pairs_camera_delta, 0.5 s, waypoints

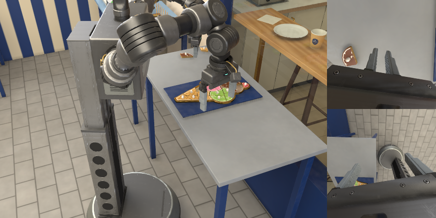R 173 -29 1119, 2 80 60, -81 37 -45, 110. L 194 -328 2100, 3 80 61, -24 59 -77, 20. Base. Camera 1945, -3 -79 -61

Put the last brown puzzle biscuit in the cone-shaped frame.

R: position x=+0 y=+0 z=+0 | L: position x=-71 y=-66 z=+96 rotation rx=-0.8 ry=-20.8 rz=-15.9 | base forward=+0 left=+0 turn_left=+0.0
